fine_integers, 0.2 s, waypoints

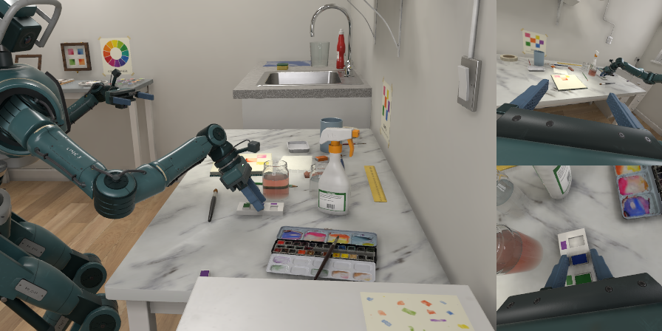R 574 -393 30, 48 -30 -82, -52 -85 0, 42. L 438 326 206, 55 -83 -7, -84 -55 1, 110. Base. Camera 76 -1451 507, 39 87 -31, 91 -42 -3
57448,-39334,2964,27472,-7692,8531,4177,43762,32588,20556,16918,-8980,15652,11000,0,0,0

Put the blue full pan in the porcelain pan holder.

57474,-39301,3214,27414,-7651,8590,4197,43789,32586,20547,16922,-8980,15648,11000,0,3,1
